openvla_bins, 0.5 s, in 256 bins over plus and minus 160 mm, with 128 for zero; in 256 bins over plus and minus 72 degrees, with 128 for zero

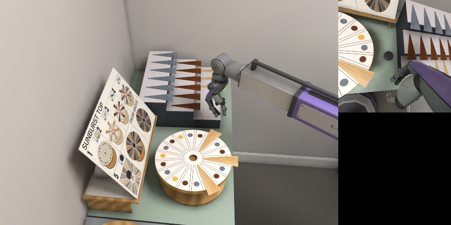R 215 2 1331, 44 87 24, -56 6 83, 24, tips 15 28 122, 24 67 123, 7 67 122, -9 31 78, -19 32 70. Base. Camera 1109, -4 -72 -69

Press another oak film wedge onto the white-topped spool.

151 90 189 126 197 193 66 128 128 128 128 128 128 128 128 128 128 128 128 128 128 128 128 128 128
